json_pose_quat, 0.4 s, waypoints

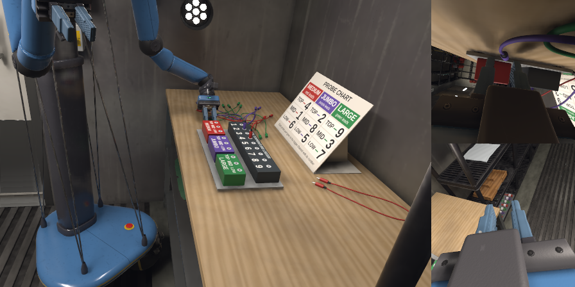R 524 -352 477, 89 -28 -37, -30 -95 0, 27. L 345 387 30, 59 -57 -57, 69 72 -1, 27. Base. Camera 1058 -730 581, -46 77 -44, 83 56 10
{"right": {"position": [0.524, -0.352, 0.477], "rotation": [0.087, 0.817, -0.123, 0.556], "gripper": 0.027}, "left": {"position": [0.345, 0.387, 0.030], "rotation": [0.427, 0.329, 0.824, -0.174], "gripper": 0.027}, "base": [0.000, 0.000, 0.000]}

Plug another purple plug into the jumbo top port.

{"right": {"position": [0.523, -0.353, 0.477]}, "left": {"position": [0.353, 0.380, 0.018], "rotation": [0.424, 0.344, 0.818, -0.182], "gripper": 0.000}}
